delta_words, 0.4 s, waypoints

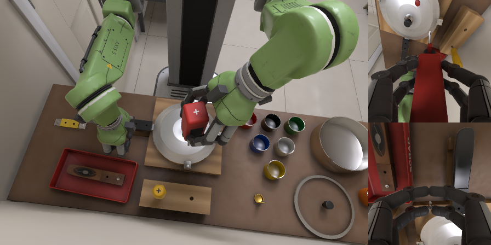R -150 613 192, 0 100 -1, 14 1 99, 0, tips 18 -7 130, 18 6 130, -18 10 130, -18 -9 130. L 42 421 165, -48 87 -11, 23 0 -97, 35, tips 18 25 146, 18 -26 146, -18 -26 146, -18 25 146. Base. Camera 695, 4 93 38, 100 -4 0

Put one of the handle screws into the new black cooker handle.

R right 39 down 9 away 57 tipaway 1 ccw 2t500501500i500499499m500496498r500504498 L up 1 tipaway 0 close 15t501475490i499537483m499537484r499464484 B500500500
